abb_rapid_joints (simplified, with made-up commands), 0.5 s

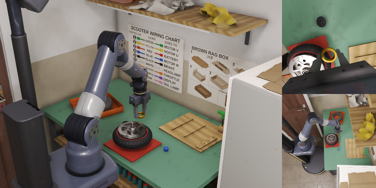R joints -18 47 82 0 50 -73, 526 156 118, 1 0 -100, 100 2 1, 49. Torso joints 552. Base. Camera -595 -1011 1060, 62 64 -45, 72 -70 -1
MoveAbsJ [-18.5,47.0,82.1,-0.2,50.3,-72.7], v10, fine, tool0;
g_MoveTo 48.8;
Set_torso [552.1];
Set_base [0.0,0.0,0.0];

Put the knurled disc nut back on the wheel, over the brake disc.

MoveAbsJ [-17.1,32.8,97.5,-0.3,49.5,-134.3], v200, fine, tool0;
g_MoveTo 39.3;
Set_base [0.2,-0.1,0.0];
